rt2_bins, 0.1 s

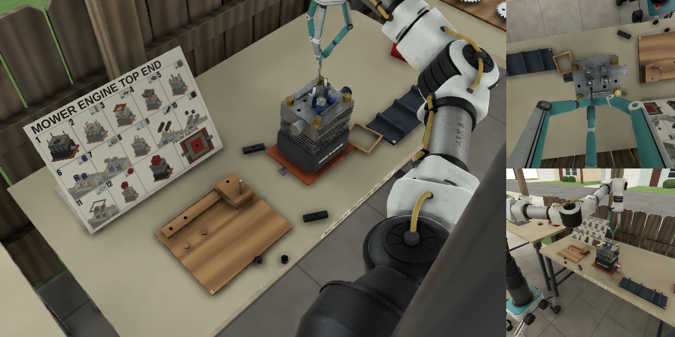R 463 -696 309, -2 1 -100, 71 70 -1, 3, tips 0 -6 199, 8 5 199, -6 4 199. Base. Camera 8 103 1024, 40 -48 -79, -77 -64 0

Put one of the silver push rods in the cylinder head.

0 128 128 120 128 126 128 255 128 128 128 128 128 128 128 128 128 128 128 128
